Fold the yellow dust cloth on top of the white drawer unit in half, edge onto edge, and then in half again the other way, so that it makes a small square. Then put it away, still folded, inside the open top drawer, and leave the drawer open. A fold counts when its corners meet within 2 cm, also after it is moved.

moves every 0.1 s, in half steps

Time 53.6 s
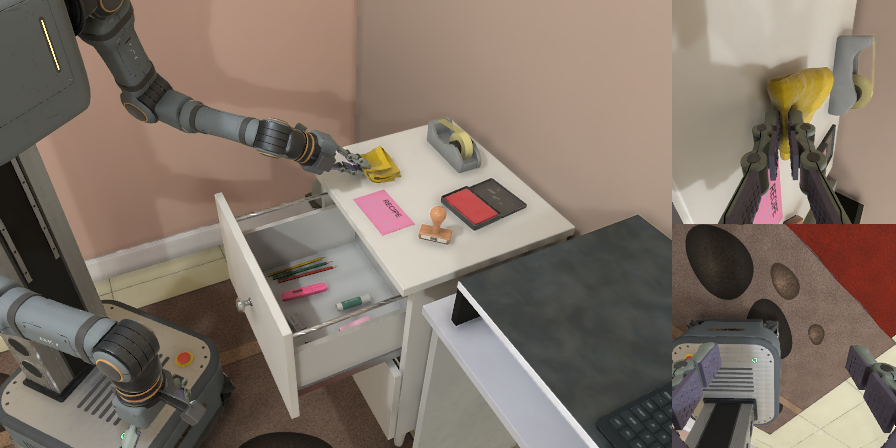C543 R431720363500600500459500409106e356665396 L513692506576555535550416523006e398660525

hold
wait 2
L498500500500500500515
L498498498
L498496498
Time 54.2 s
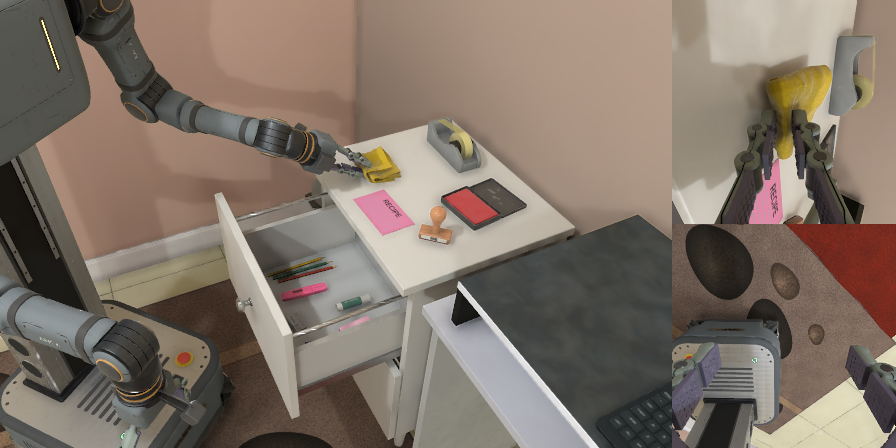C543 R431720363500600500459500409106e356665396 L513692506576555535550417523019e398660525

L496496499500500498512
L487492494
L477490491500500500540
L470484486499500504540
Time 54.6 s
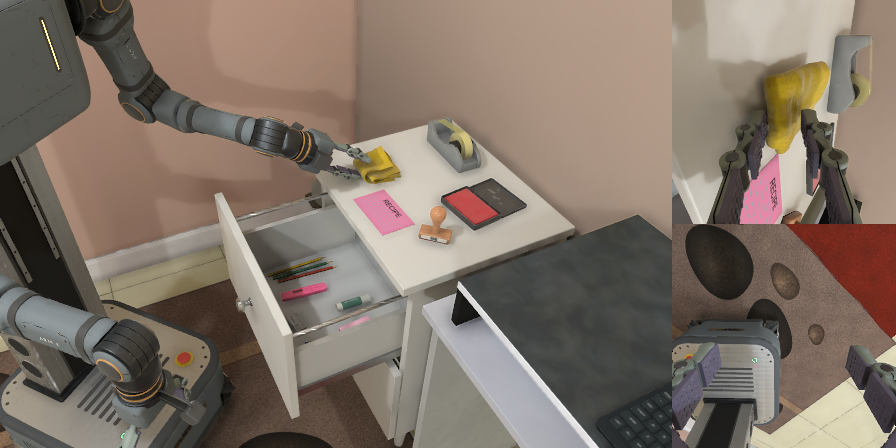C543 R431720363500600500459500409106e356665396 L511690505576555534550416523037e397660525

L472482488495500511540
L483480492488498528540
L496478499478498547540
L509478505472500562537
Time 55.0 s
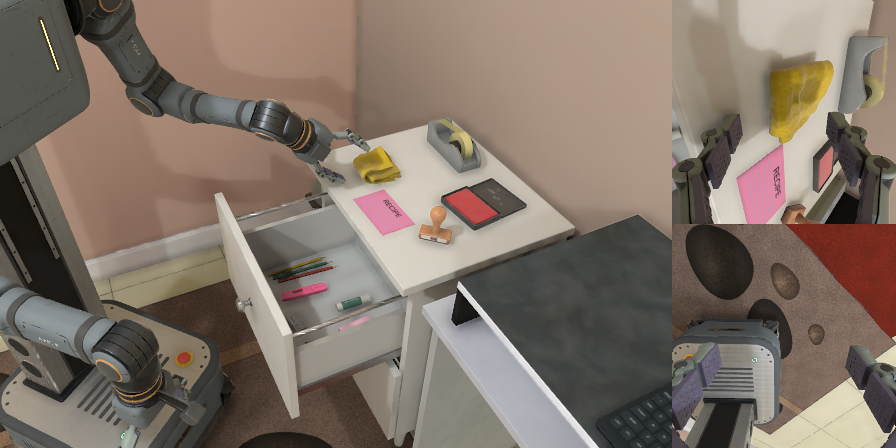C543 R431720363500600500459500409106e356665396 L508687504569566532559425528077e400659528

L517480508469500569500
L528486516469500571500
L539490521469500569500
L548496528469500567500
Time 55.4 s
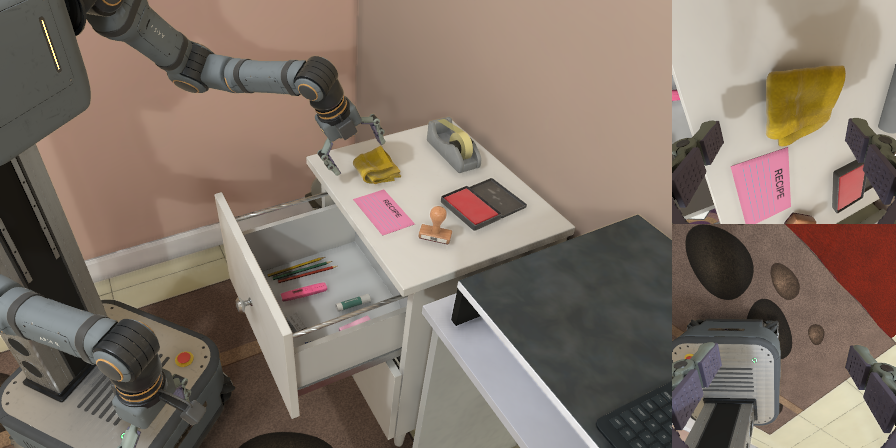C543 R431720363500600500459500409106e356665396 L512685506538591519582458538104e422649536

L552498527468500563500
L546500524473500554500
L534500515478500543500
L519500507487500526500
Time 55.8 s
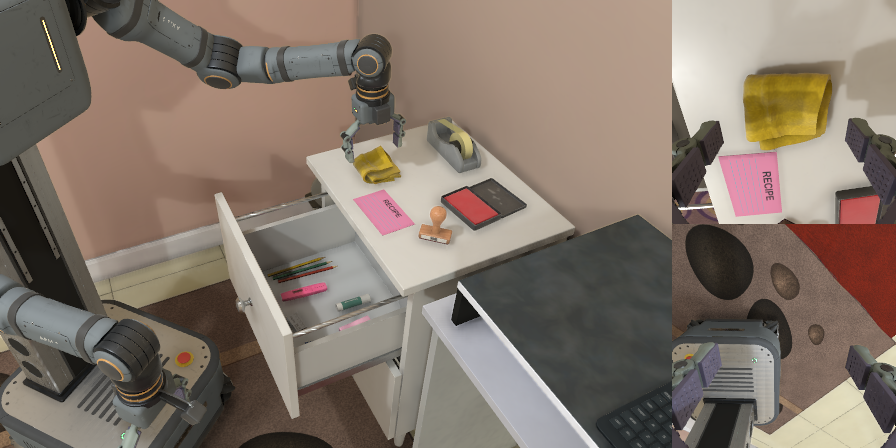C543 R431720363500600500459500409106e356665396 L521685510503600502591496542104e439642528

hold
hold
hold
hold
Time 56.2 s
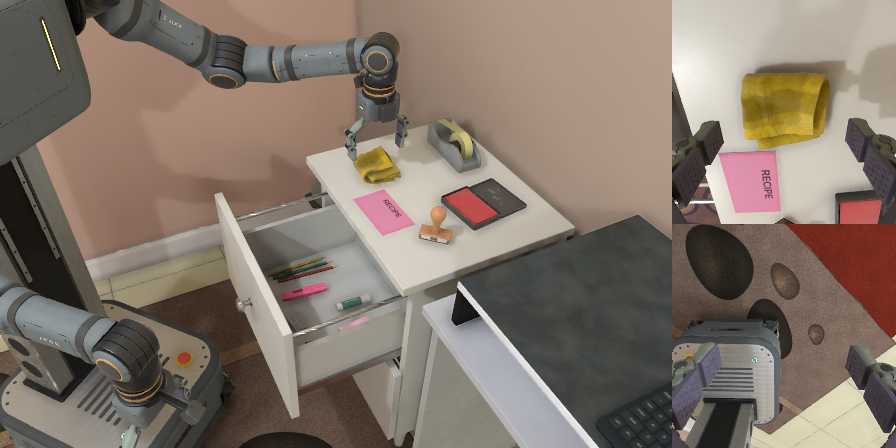C543 R431720363500600500459500409106e356665396 L522685510500600500591500542104e442641526

L505512493498500502487
L512522484497502506486
L515532480497502506500
L515534480497502506500
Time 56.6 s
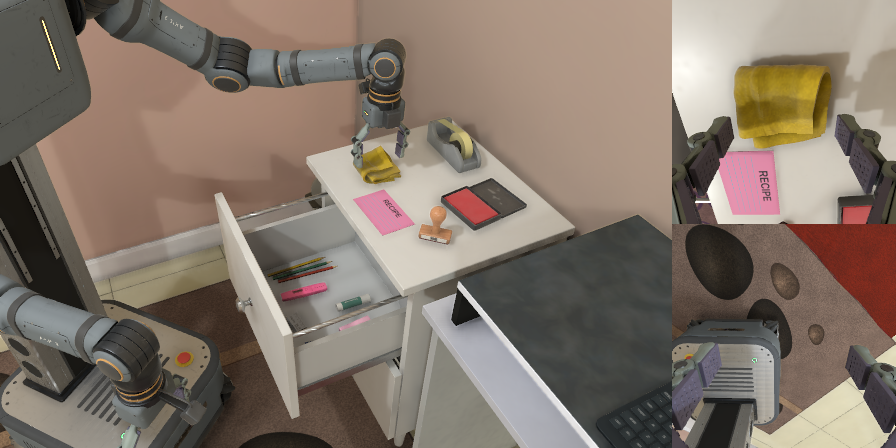C543 R431720363500600500459500409106e356665396 L523688509497600499591503542090e445640522

L510536486
L503534492
L500534498
L498532498
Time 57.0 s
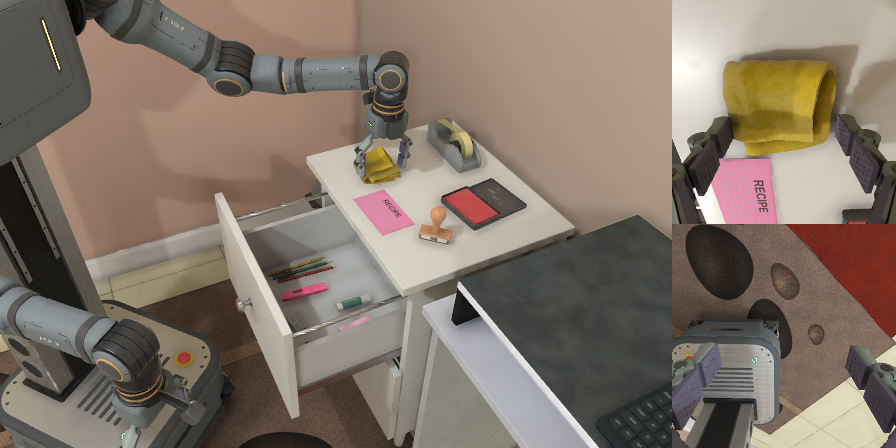C543 R431720363500600500459500409106e356665396 L525694507495600498591505541090e446640518

L498524500
hold
L498504500
L498500500500500500495
hold
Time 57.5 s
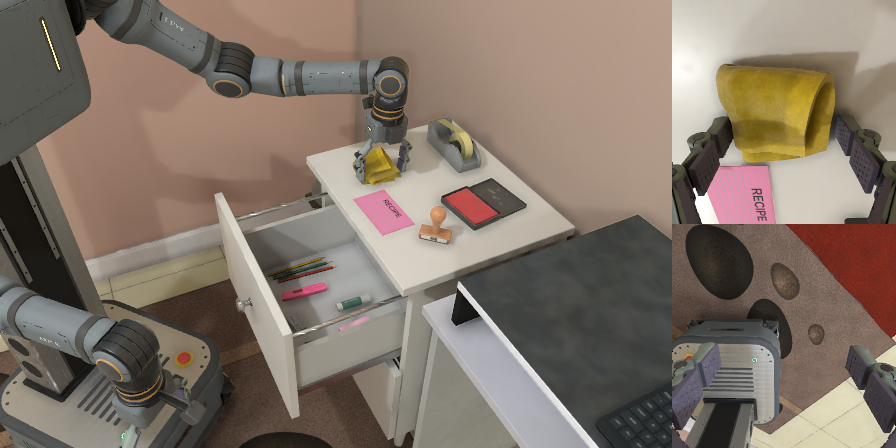C543 R431720363500600500459500409106e356665396 L525697507495600498591505541090e446641517

hold
hold
hold
hold
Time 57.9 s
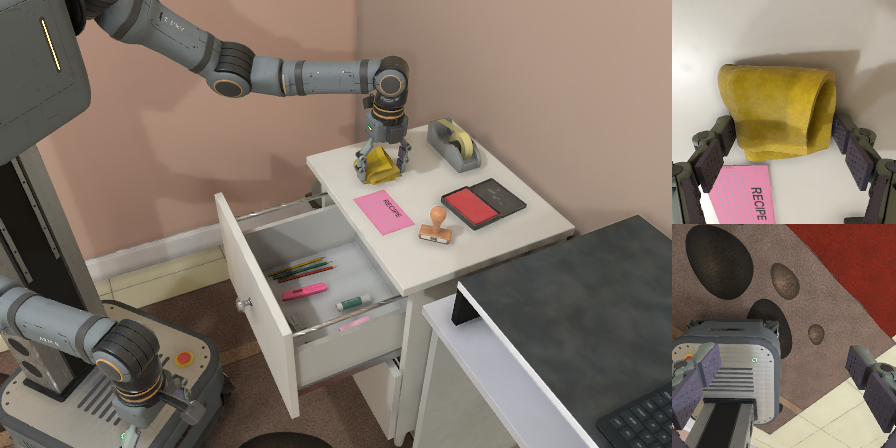C543 R431720363500600500459500409106e356665396 L525696507495600498591505541086e446641517

L498502498500500498495
hold
L498502500500500500494
L500500500
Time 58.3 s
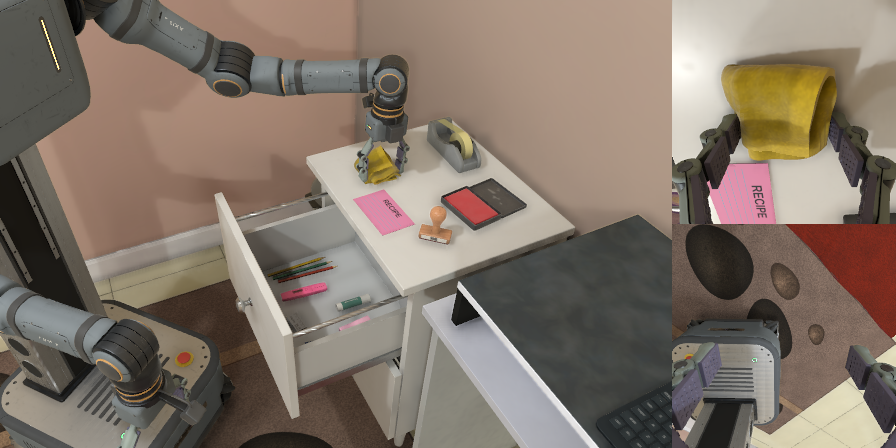C543 R431720363500600500459500409106e356665396 L525696507496600498591504541078e446641517

L500500502
L502500502
L502500502500500500500
hold
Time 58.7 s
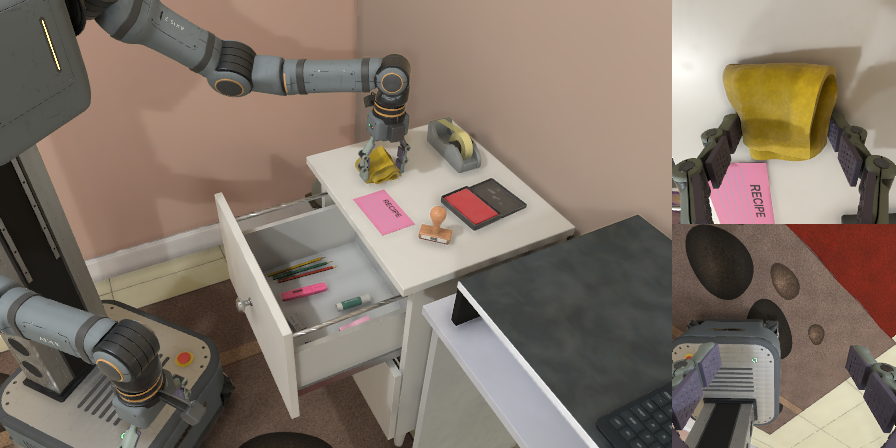C543 R431720363500600500459500409106e356665396 L525695507495600498591505541076e447640517

L500500500500500502500
L500496500497500508500
L500492500494500515518
L498490498492500515500
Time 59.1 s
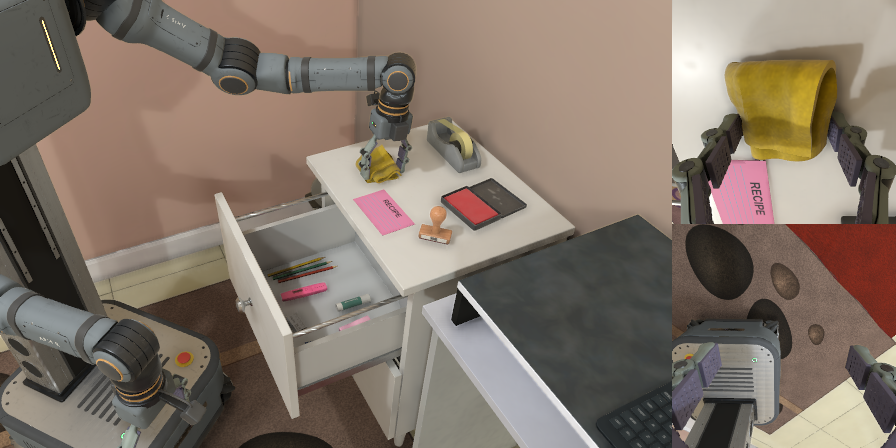C543 R431720363500600500459500409106e356665396 L526695507490599496590511541076e449638516

L494488497
L490480497500500498500
L488472498505500489490
L488470500506500485466
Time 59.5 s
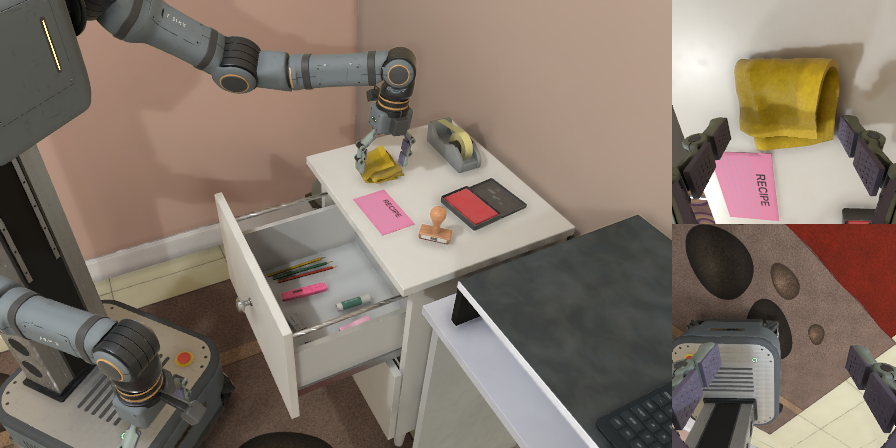C543 R431720363500600500459500409106e356665396 L525692507489599495590512541094e450638516

L488468504506500487500
L489466508507500489500
L489462510505500489500
L491466509505500491500
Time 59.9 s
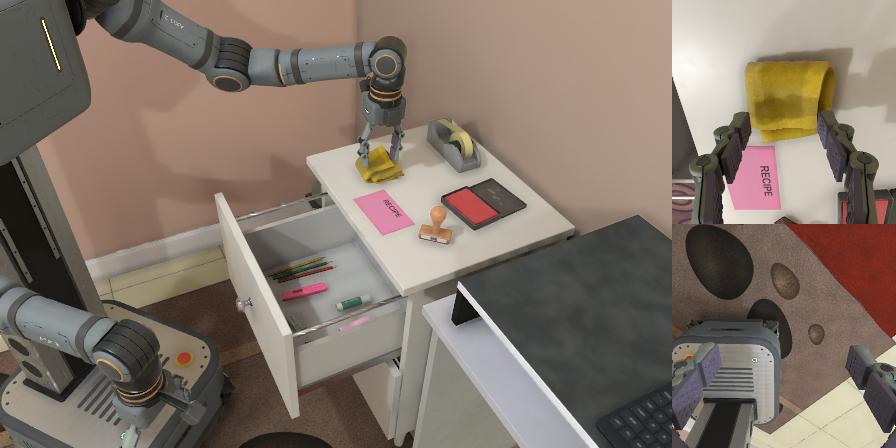C543 R431720363500600500459500409106e356665396 L523686508498600499591503541060e445640522

L491470509503500494500
L493482505501500496500
hold
L498498500
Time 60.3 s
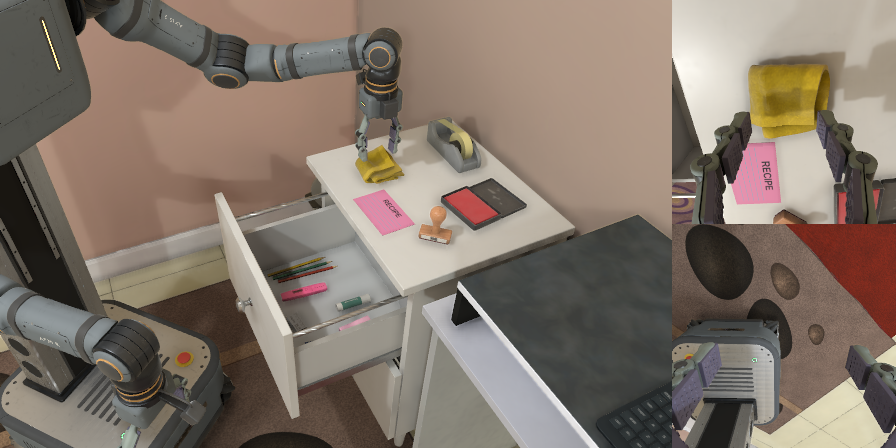C543 R431720363500600500459500409106e356665396 L523683509500600500591500541060e444640525

hold
hold
hold
L501510496500500500540
L507518489500498500540
